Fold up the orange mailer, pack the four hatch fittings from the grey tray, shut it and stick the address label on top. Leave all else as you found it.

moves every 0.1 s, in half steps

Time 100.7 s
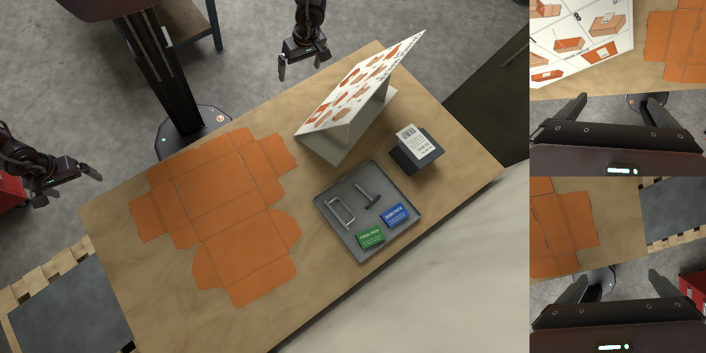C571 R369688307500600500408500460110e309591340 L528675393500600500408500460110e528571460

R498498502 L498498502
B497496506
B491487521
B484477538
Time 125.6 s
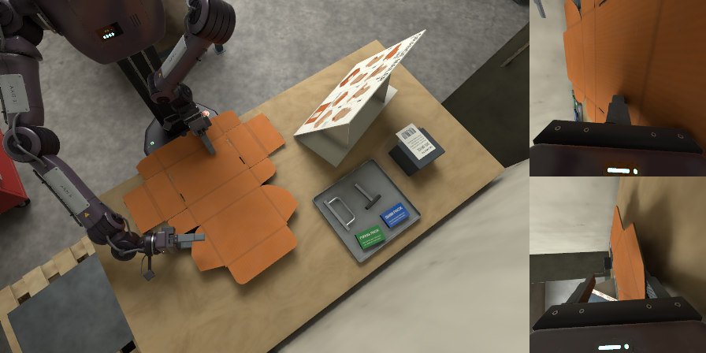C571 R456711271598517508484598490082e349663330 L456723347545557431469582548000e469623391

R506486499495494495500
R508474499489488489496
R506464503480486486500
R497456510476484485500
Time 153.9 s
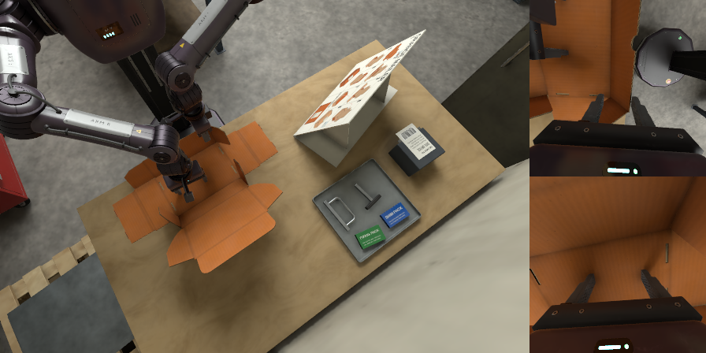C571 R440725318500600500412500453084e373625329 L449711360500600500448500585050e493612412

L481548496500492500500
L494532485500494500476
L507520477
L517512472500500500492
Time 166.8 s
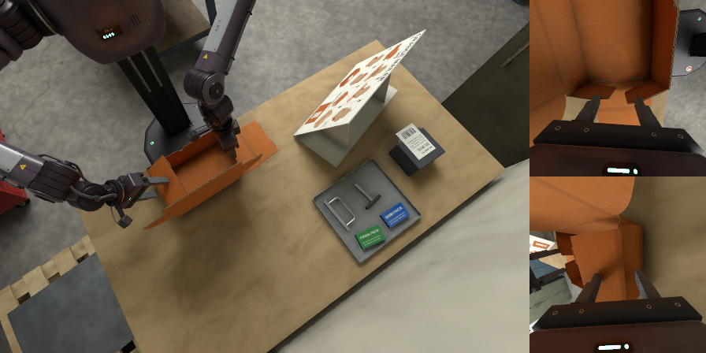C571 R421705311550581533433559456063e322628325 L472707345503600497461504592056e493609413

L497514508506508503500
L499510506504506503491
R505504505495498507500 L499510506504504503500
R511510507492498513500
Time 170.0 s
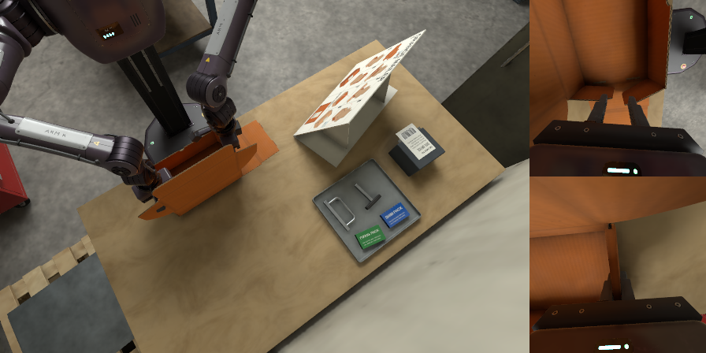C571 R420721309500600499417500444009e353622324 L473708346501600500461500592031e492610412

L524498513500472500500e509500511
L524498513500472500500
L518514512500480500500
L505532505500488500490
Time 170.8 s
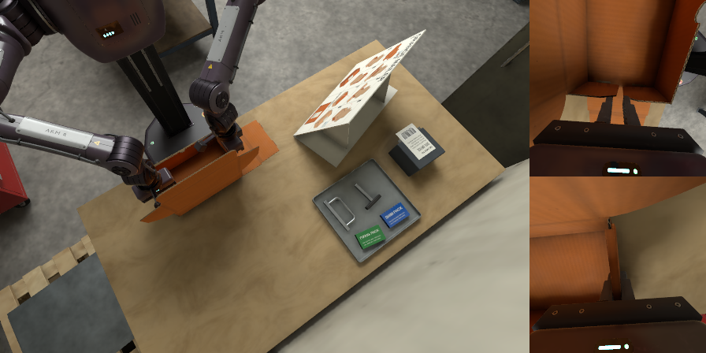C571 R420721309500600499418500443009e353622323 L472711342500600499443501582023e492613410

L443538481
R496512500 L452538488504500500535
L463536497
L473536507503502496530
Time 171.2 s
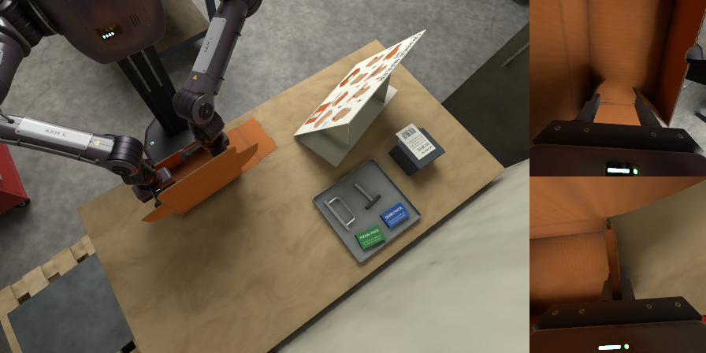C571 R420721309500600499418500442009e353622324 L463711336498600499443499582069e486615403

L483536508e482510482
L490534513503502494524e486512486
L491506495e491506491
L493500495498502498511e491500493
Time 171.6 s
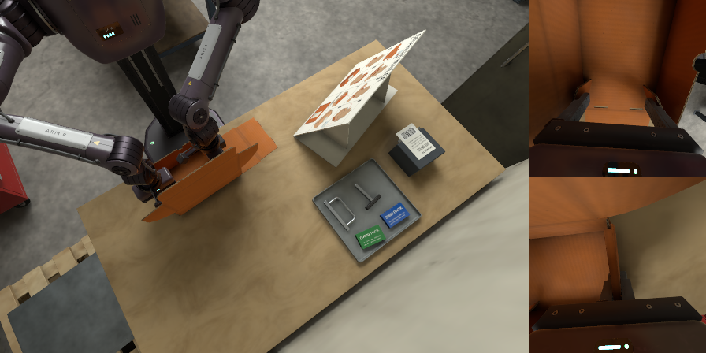C571 R420721309500600499418500442009e353622324 L460716337500600501443499582107e484617401

L494500497
L496498499500500500490
L500494500500500500490
L504490501500500500490
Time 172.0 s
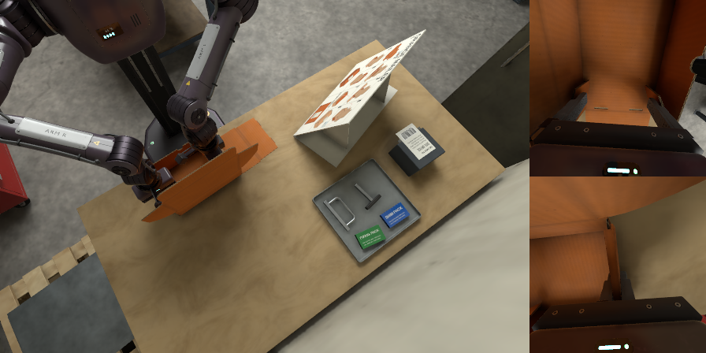C571 R420721309500600499418500442009e353622324 L460715337500600501444499583110e483616401

L509482507
L513476510
L518472512500500500460
L522470515500498500490
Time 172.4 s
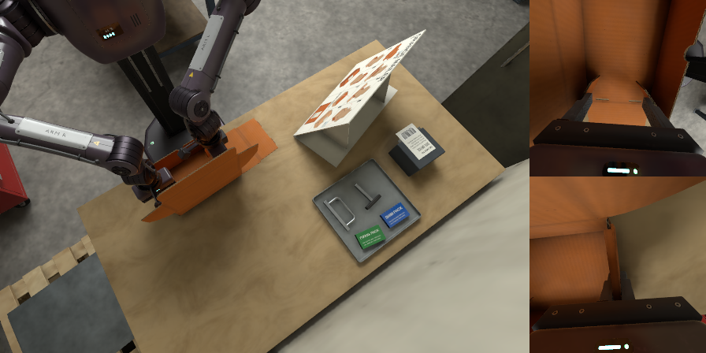C571 R420721309500600499418500443009e353622324 L463710339500600501443500582084e485614403

L527470519498492502490
L531472524499482504460
L538478528497468508463
L542484529498456512460
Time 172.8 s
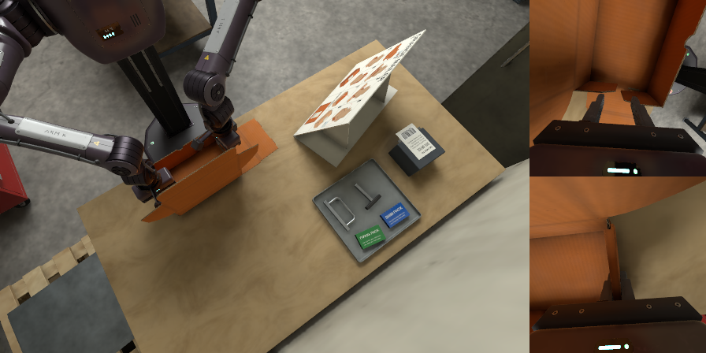C571 R420721309500600499418500443009e353622324 L471704344495600498429498570041e493611412

L544486531498450512473
L544488529498450512500e541510555
L540492527498450514500e535510552
L533498526500450516492
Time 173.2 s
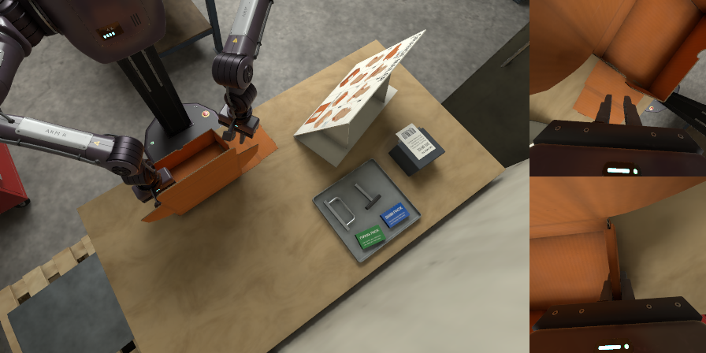C571 R420721309500600499418500443009e353622324 L480702351487599493408490538015e502614425

L529502523504450518500
L529504521504450520500
L527506521504452520500
L527506521504452520495
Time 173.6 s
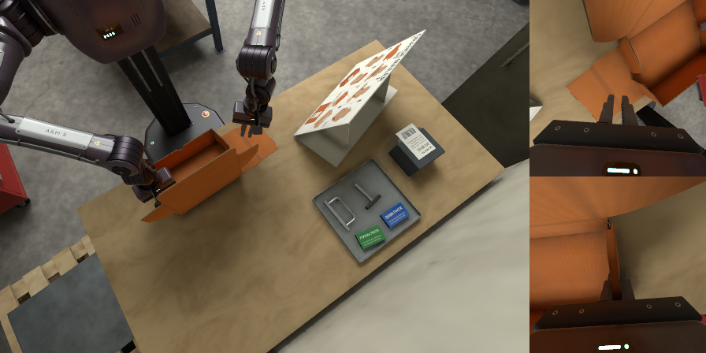C571 R420721309500600499418500443009e353622324 L487703355476596488403475501007e508619435

L529506519506452519500
L529506519506452519500
R496510500502504500500 L527506519504452518500e511514541
R494508501504504498500 L529508521504452518494
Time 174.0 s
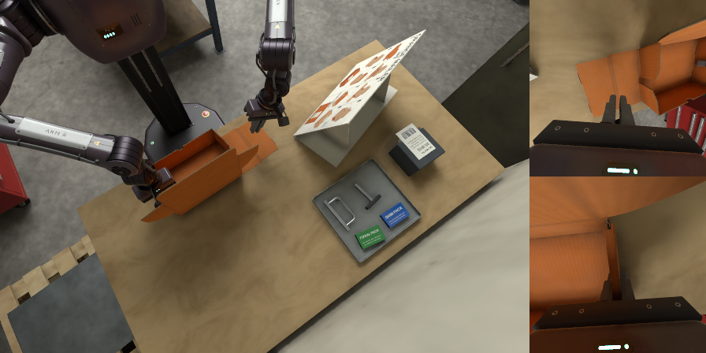C571 R420721309500600499418500443009e353622323 L494704360467593481414463464000e511624445

R494504501503502496500 L537510526500462520500
R494502501503502496500 L548516532495472523500
R494498501505502495500 L558526541489484526500
R496496500505502493500 L560534543487496524500
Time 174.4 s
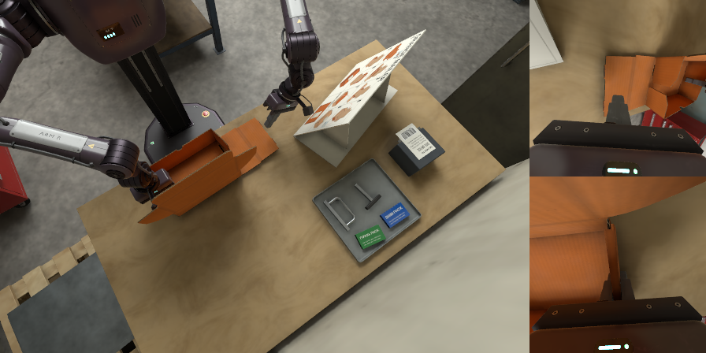C571 R419721309504600502417504444009e350623323 L506709368455584470431446452000e513629457

R496494500 L545546535488500518500
R498492500501500496500 L525556521491500511500
R498494500 L505556507495500507500
R498498500502500498500 L494548499
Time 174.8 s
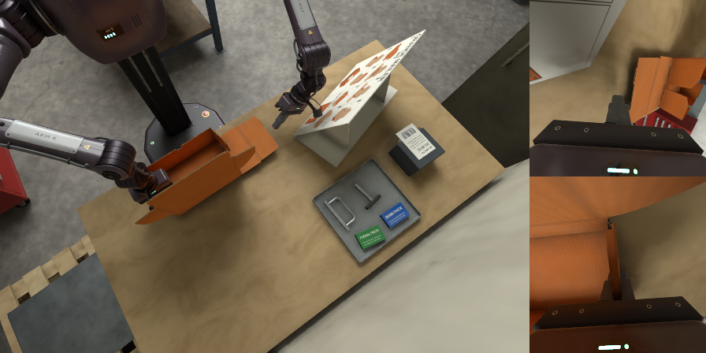C571 R419721309505600503417506444009e348623323 L510721371448578466435438456000e513635459

L494526497
L496506500
hold
hold
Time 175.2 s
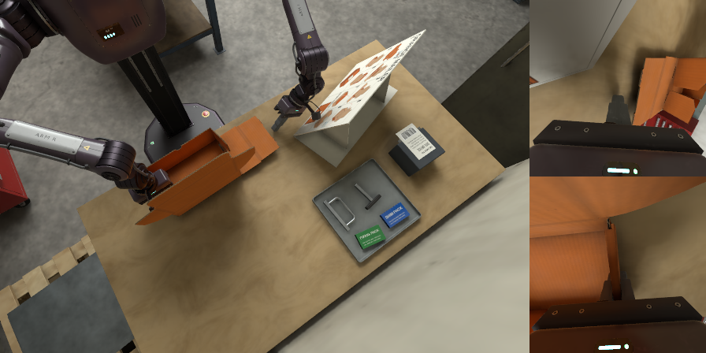C571 R419721309506600504417507444009e348623323 L510723371448578465435438456000e513637458

hold
hold
R496500499 L496498499
R494500499 L494498499
hold
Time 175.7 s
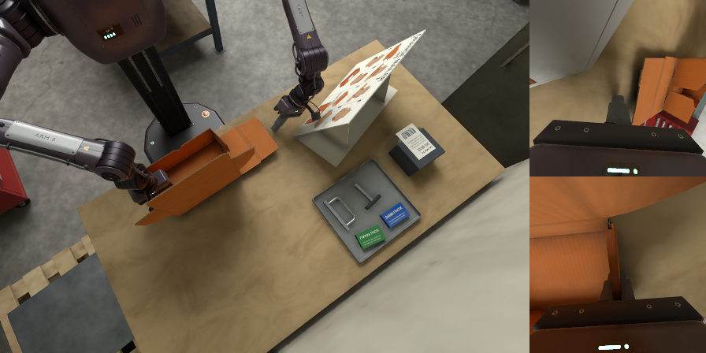C571 R419721309506600504417507444009e348623323 L510723371449578465435438456000e513637458

L496498500
hold
hold
L481496490
L463494478e500498484
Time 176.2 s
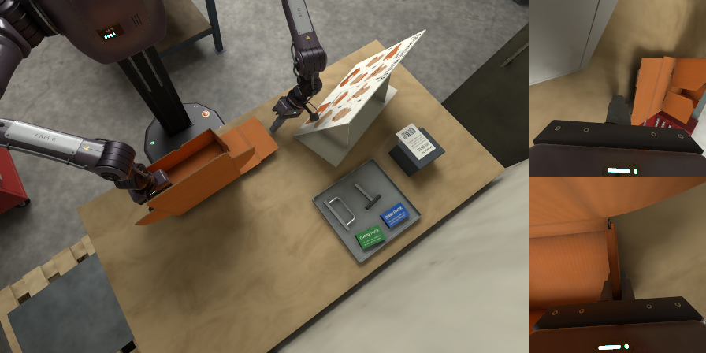C571 R419721309506600504417507444009e347623323 L507723369448578466435438456000e513637458

L454484471e500492482
L452470470e500492484
R496500500500500500500 L459452475
R509498507500498498500 L457436477
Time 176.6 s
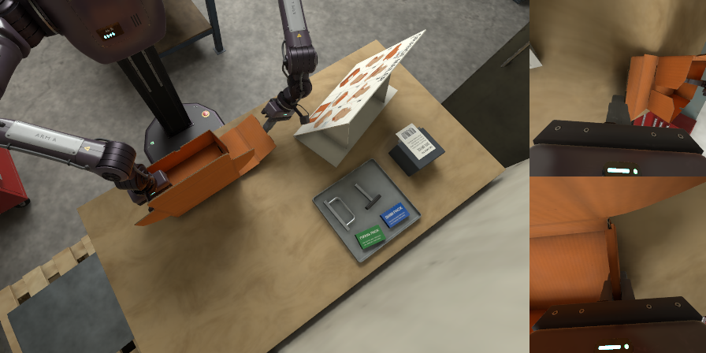C571 R418721308504600503417505444009e348623323 L500717363449579466435438456000e513634457

R505498505498500500500 L461430479
R503500506498500502500 L457432475500500500526
R500502504498500502500 L450438470501500496500
R498502502497500504500 L445448467505500493540
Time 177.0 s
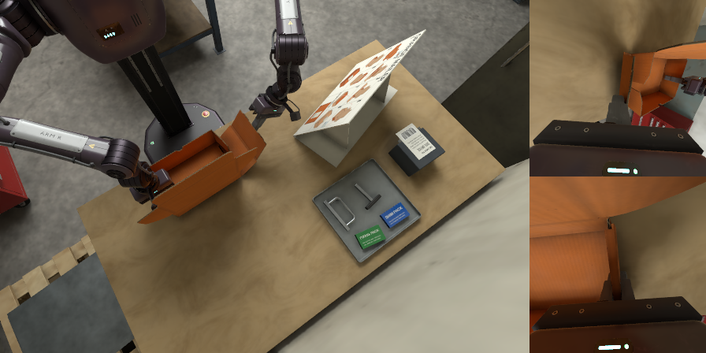C571 R419721309502600501417502444009e350623323 L489701357451580466434440455000e513631455

R498502502 L441464461509500489540
R498502502498500502500 L438480459510500485540e490478433
R498502502500500502500 L439494461508500487540
L443508465507500491540
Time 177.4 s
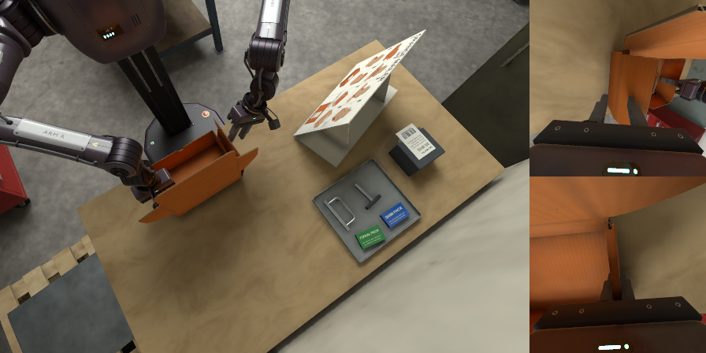C571 R419721309500600499417500444009e352622323 L478698349458586471429449451035e511627444

L450522470505500493535
L457528475
L463530478501500496500
R498502502 L469532482503500494491
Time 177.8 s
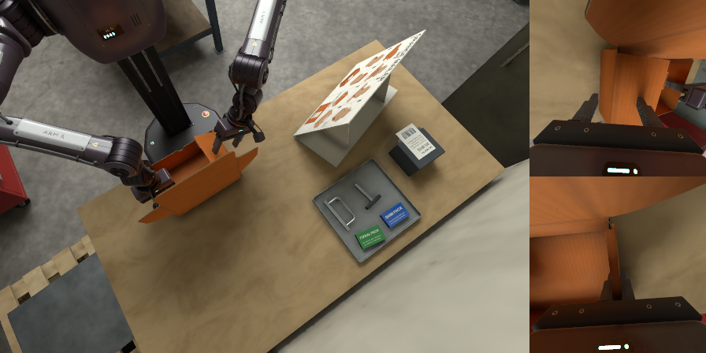C571 R419721309500600499417499444009e352622323 L468705342462589475427454449070e509629434

L476534485507500489500
L483536490510502483483
L492534497515502478500e468488439
L500532504519500473489e464480438
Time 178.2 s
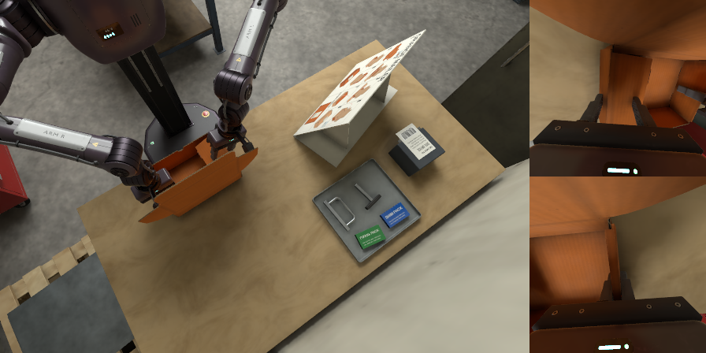C571 R419721309500600499417499444009e352622323 L466711340475595484421470446049e504628423

L502532504519500471500
L500534504519500471500
L502534504517500474500
L503534506515500478491
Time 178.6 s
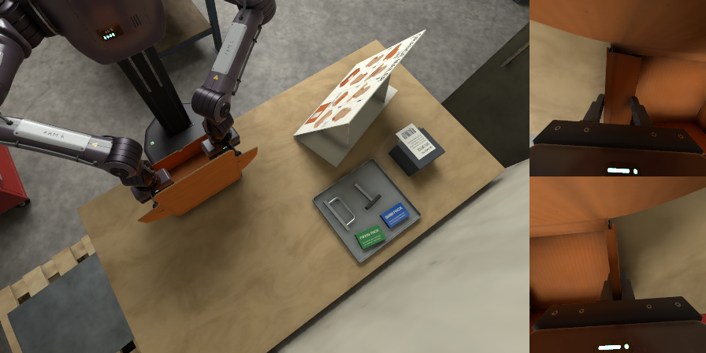C571 R419721309500600499417500444009e352623323 L466718341495600497418494444041e495626410

L505530505510500485500
L502528504507500491490
L505520507503500496485
L503510506498500500490
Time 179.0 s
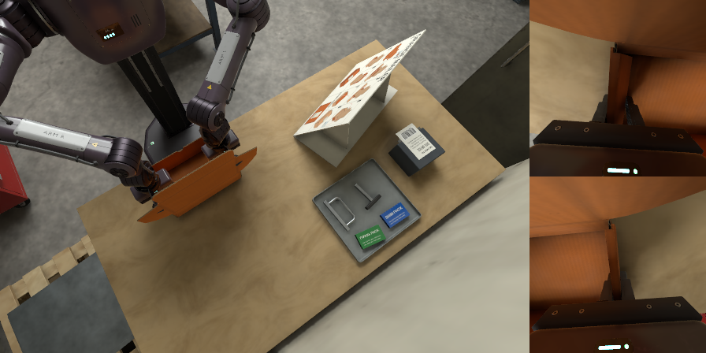C571 R418721309500600499417499444009e352623323 L468722341500600501417501444027e491627406

L505508507500498500490
L509508509500498500490
L509508511500500500490
L509510511502500500490
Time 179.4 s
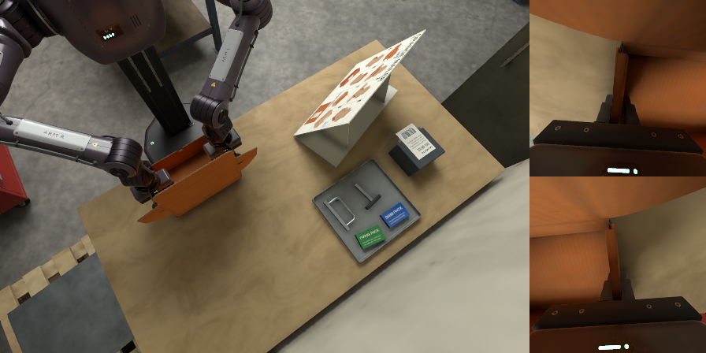C571 R418721309500600499417500444009e352623323 L468722342499600500417499444017e493628408

L507508509502500500491
L505508507502498498492
L503508506502498498494
L500508504500500500495
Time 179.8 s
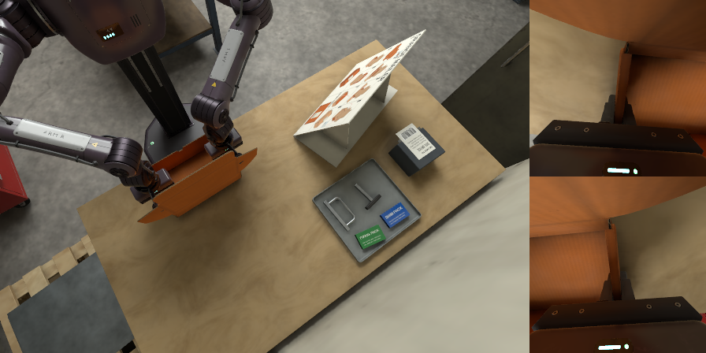C571 R418721309500600499417499444009e352623323 L469722343500600500418500443009e493628408

L500508504500500500495
hold
R500502504500500500507 L500506502500500500507
R498498500500504500500 L500500498500502500500
R496494497500508500500 L500492488500506502500
R493490489500512500500 L502486471500512502500
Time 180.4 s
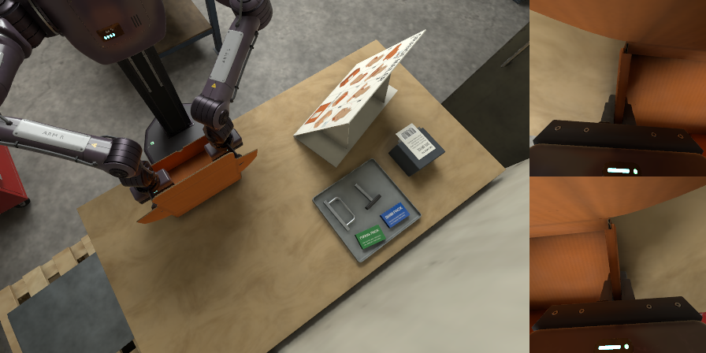C571 R418721308500600500416500446009e351623323 L470722341500600501416500445009e492627407

R490488483500516500500 L505484457500516500500
R490492481498520500500 L506488449498518500500
R492496481498520500500 L507494447498518500500
R492500483500520500500e510498501 L509498446498520500500
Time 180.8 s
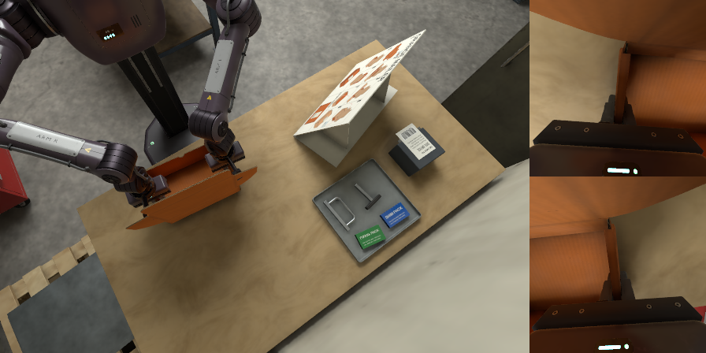C571 R416720304500600500410500457009e350623323 L471720330500600501410500457009e483627399

R494504483500520500500e512502500 L509500446498518500500
R494508487500518502500 L508504453498516500500
R495512491500514502500 L505510461498514500500
R496512497 L503510475498510500500
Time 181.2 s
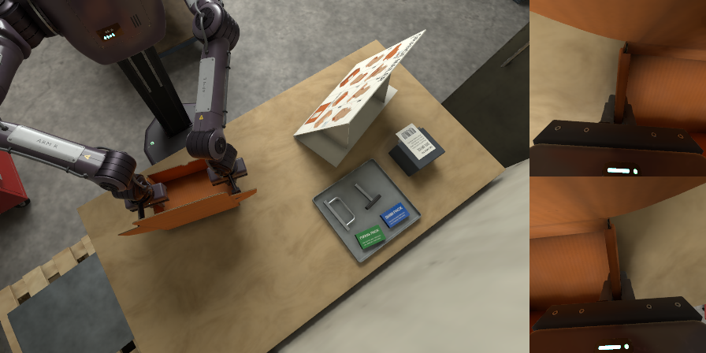C571 R415721300500600500405500468009e350623323 L473721320500600502405500468009e469631390

R498512500500504500510 L501510490498504500510
R499512504500502500507 L500508500498502500507
hold
hold
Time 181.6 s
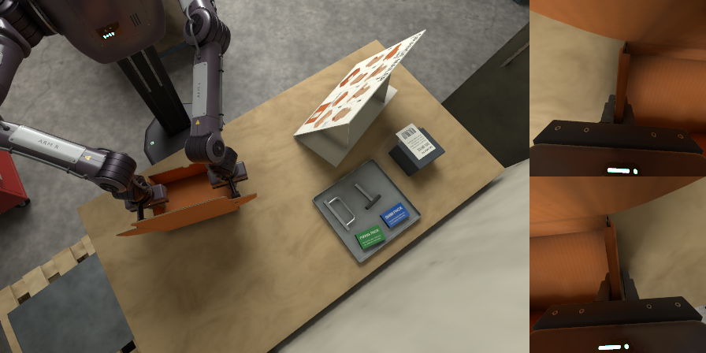C571 R415723300500600500404500471017e350625323 L474722317500600500404500471009e465633389

hold
R500498502 L501502506
R500496504498500500500
R500494504490500497500 L501496508492500497500
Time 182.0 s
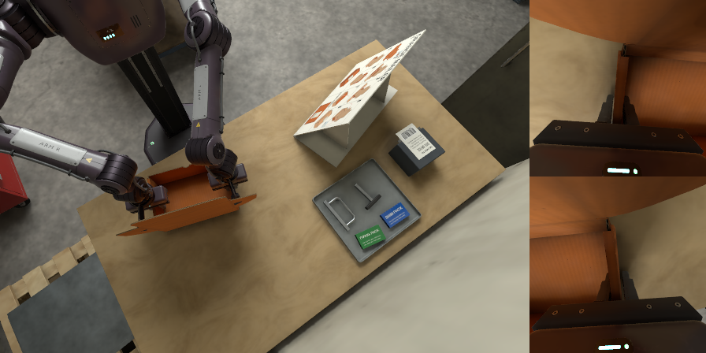C571 R415723299500600499404500471016e350625323 L473723316500600500404500471016e465633389

R500492502481500494500 L503496506481500494500
R502492498473500491500 L504492503471500492500
R504492498467500490500 L502490500465500490500e579484551
R502490498463500491500e474514499 L500488496463500491500e564490546
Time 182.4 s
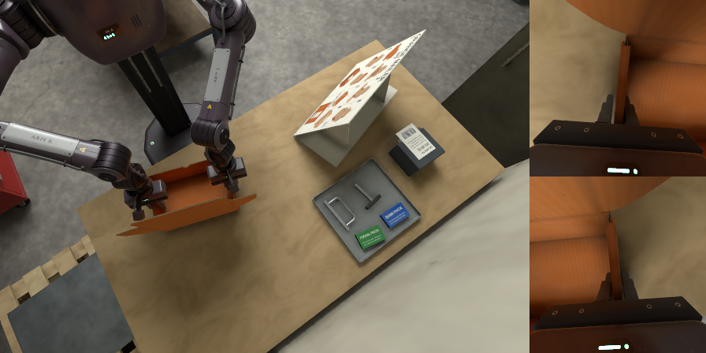C571 R415722298506598480404500471016e344624323 L474722316506598480404501471016e483629399

R500490496465500490500 L500490496465500490500e550498542
R500492496471500492500 L500492498471500494500e536500534
R502492498477500493500e494510499 L500492500477500495500
R502496500485500496500e498514498 L500496500485500496500
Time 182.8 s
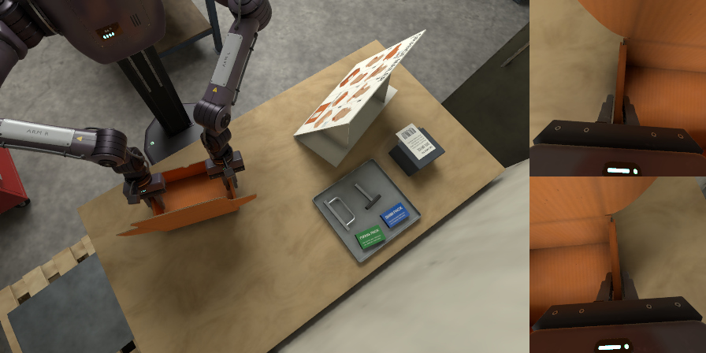C571 R416720297512590458404500471016e340626323 L474720315512590459404500471016e492628407

hold
R500498502 L500498502
R498498502500500500497 L500498502500500500497
hold
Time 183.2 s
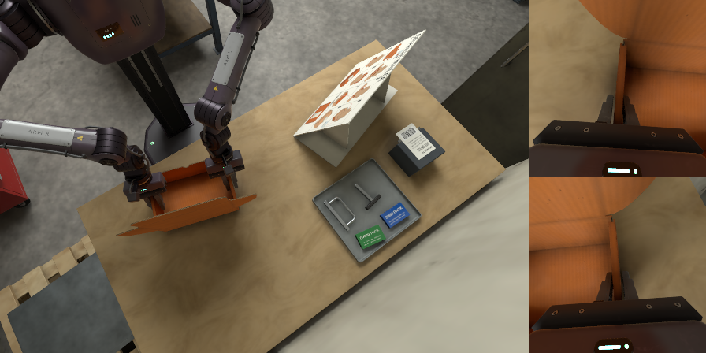C571 R416720297513589456404500471016e339627323 L474720315513589457404500471016e493628408

hold
R500498504500500500497
L500498504500500500497
R500498502500500500497
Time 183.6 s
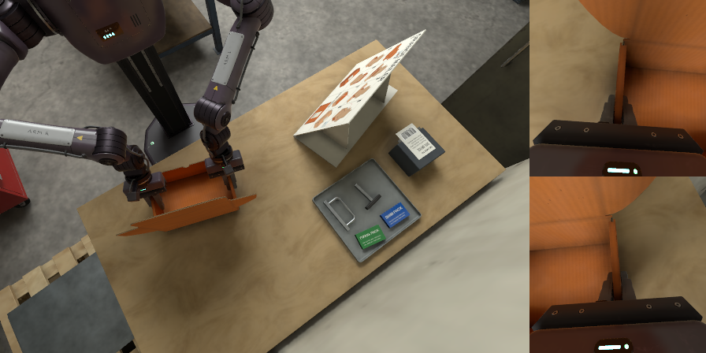C571 R416720297513589456404500471011e339627323 L474720315513589457404500471011e493628408

L500498502500500500497
hold
L498500502
R500502502 L498502502
R500506502 L499506504
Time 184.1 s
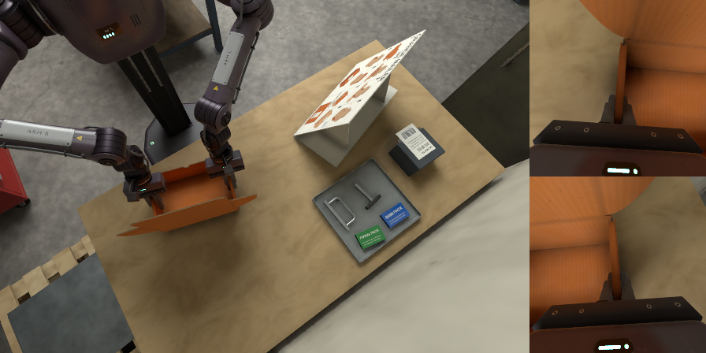C571 R416720297513589456404500471009e339627323 L474720315513589457404500471009e493628408

R500512502 L499512504
R500518502 L499518504
R498524502 L499526504
R500526502 L499532504
